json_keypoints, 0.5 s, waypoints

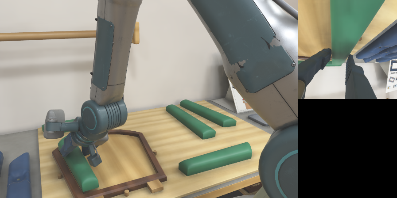R 433 405 72, 56 49 -67, -43 86 28, 45. Base. Camera -205 245 446, 94 -11 -34, -12 -99 0
{"arm": {"points": [365.3, 345.8, 152.1, 446.3, 376.8, 63.2, 418.9, 432.4, 81.1]}, "base": [0.0, 0.0, 0.000]}

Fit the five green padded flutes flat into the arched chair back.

{"arm": {"points": [368.6, 343.4, 141.9, 447.0, 378.7, 53.8, 423.8, 426.1, 69.3]}, "base": [0.2, 0.1, -0.001]}
